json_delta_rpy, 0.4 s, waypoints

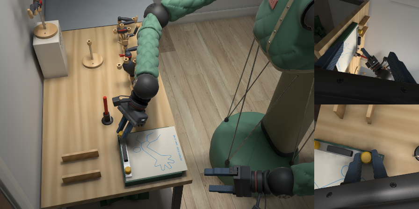R 816 258 82, 49 22 -84, 41 -91 0, 21. L 581 546 151, 89 -37 -26, 24 -10 97, 88. Base. Camera 855 989 1071, -15 -64 -75, -98 22 1

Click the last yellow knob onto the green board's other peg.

{"right": {"position": {"x": -0.8, "y": -0.1, "z": -3.7}, "grip": 0.01}, "left": {"position": {"x": 0.1, "y": -0.1, "z": 0.0}}, "base": {"forward": 0.0, "left": -0.1, "turn_left": 0.0}}
